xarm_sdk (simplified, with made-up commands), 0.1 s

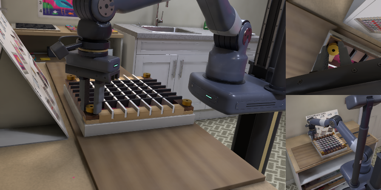R 629 277 82, 0 0 -100, 72 -69 0, 23. Base. Camera 740 858 329, -35 -87 -34, -94 34 9
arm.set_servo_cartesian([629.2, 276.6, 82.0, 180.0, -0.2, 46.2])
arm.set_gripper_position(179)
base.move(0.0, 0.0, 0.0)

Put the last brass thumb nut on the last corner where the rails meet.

arm.set_servo_cartesian([627.2, 275.0, 80.9, 179.9, -0.1, 19.3])
arm.set_gripper_position(3)
base.move(0.1, 0.0, 0.0)
